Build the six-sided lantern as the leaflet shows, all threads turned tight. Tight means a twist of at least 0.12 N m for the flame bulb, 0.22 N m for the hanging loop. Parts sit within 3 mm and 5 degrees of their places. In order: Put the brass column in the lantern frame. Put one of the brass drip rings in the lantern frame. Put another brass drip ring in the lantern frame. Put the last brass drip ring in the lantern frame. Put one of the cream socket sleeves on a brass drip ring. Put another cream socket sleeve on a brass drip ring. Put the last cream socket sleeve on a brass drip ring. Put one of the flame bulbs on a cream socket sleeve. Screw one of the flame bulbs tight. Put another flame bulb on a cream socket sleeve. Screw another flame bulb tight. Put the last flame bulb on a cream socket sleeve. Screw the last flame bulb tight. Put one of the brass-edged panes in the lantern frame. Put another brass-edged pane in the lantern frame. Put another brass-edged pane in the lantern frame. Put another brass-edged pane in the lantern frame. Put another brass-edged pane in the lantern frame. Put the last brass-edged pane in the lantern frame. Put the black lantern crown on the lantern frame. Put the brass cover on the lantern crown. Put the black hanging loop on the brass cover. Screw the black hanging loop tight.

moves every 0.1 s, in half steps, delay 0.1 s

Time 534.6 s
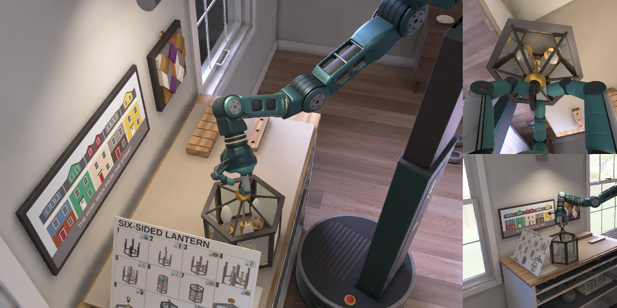C546 R500752459500600500473500596027t500475638i518510636m483510636e552711507

hold
Rt500508497
Rt500509497
Rt500505497i503502500m495503501
Rt500499497i508505500m489506501
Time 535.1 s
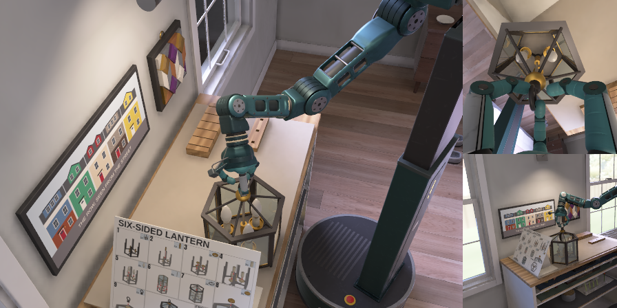C546 R500752459500600499479501598026t500476638i518510636m483510636e552711507

Rt500492501i512507504m483510504
R500500500t500491501m482511504
Rt500491502m490506503
Rt500496501m500500501
R500496500t500498502m504498500
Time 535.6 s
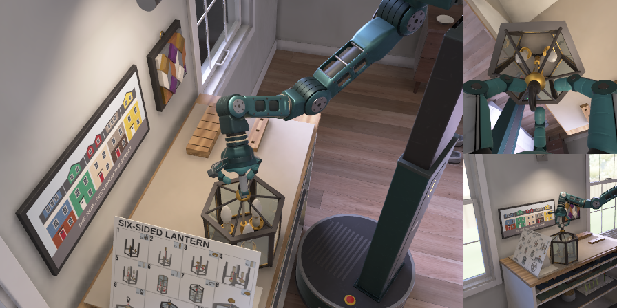C546 R500753459500600500480500598056t500466638i529517640m465520640e553712507

R500474500
R500450500
R504434506496502500500
R514434516492506500500
R534444532482510500500
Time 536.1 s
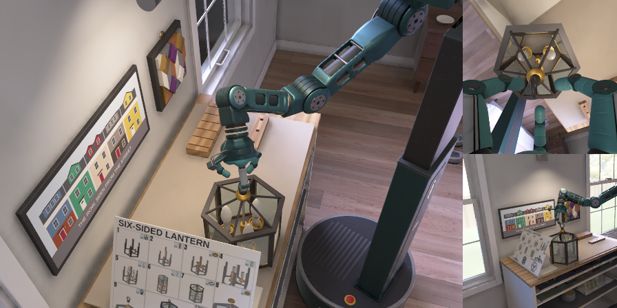C546 R501740460500600497482503598053t500465640i530517640m469518640e551710507

R554458548476512500500
R570470560474510500500
R582476565476508500500
R584480561482506502500
R578486550488502502500
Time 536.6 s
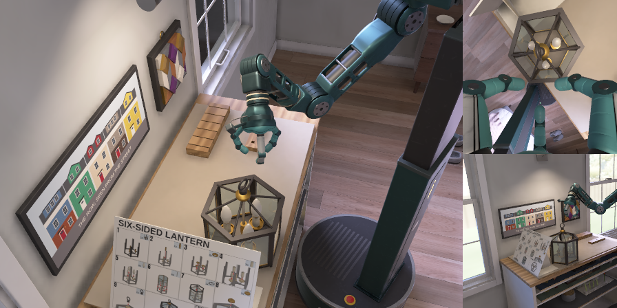C546 R518732472497597477489523597053t500465640i530517640m469518640e561729520

R552494530492500500500
hold
hold
R498500498
hold
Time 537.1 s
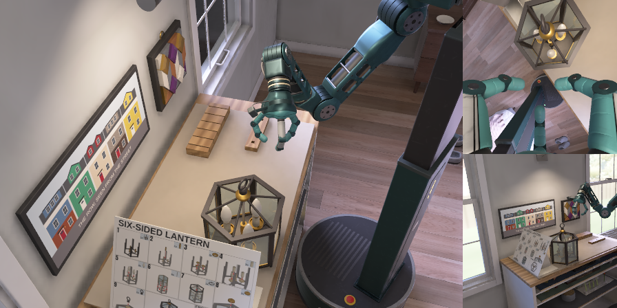C546 R527730477496596472490527596053t500465640i530517640m469518640e565732523

hold
hold
hold
hold
hold
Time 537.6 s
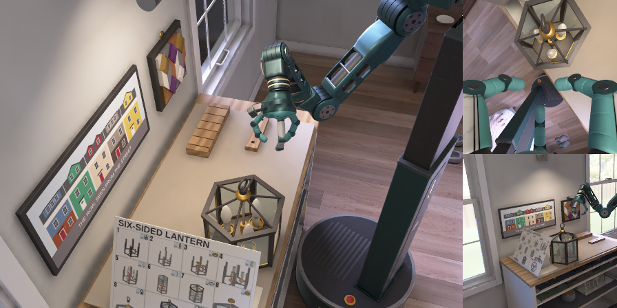C546 R527730477496596472490527596053t500465640i530517640m469518640e565732523

hold
hold
hold
hold
hold
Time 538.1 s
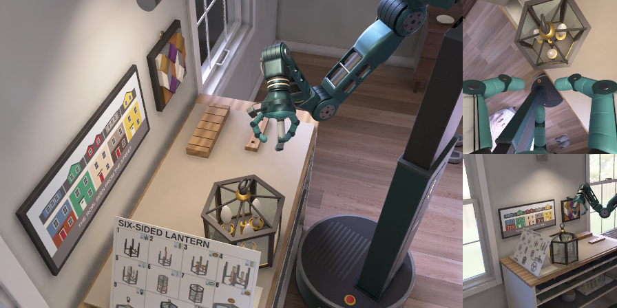C546 R527730477496596472490527596053t500465640i530517640m469518640e565732523

hold
hold
hold
hold
hold
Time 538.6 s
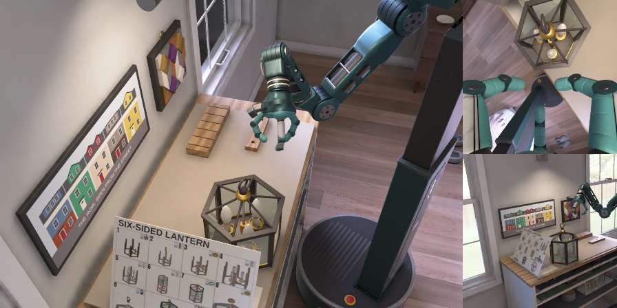C546 R527730477496596472490527596053t500465640i530517640m469518640e565732523

done
